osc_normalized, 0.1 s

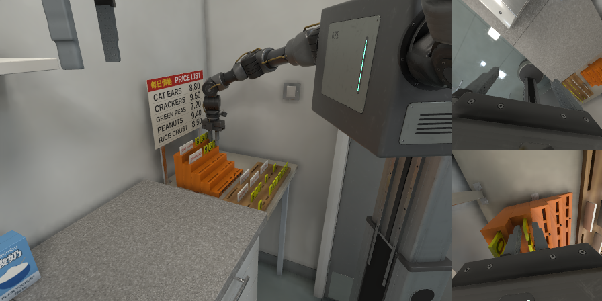R 437 -685 956, 0 0 -100, -88 48 0, 24. L 563 220 1422, 0 0 -100, 0 -100 0, 110. Base. Camera 405 584 1435, -2 -92 -38, -100 3 -2

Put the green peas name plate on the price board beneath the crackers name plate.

[0.002, 0.001, 0.011, 0.000, 0.000, 0.000, 0.57, 0.000, 0.000, 0.000, 0.000, 0.000, 0.000, -1.00, 0.000, 0.000, 0.000]
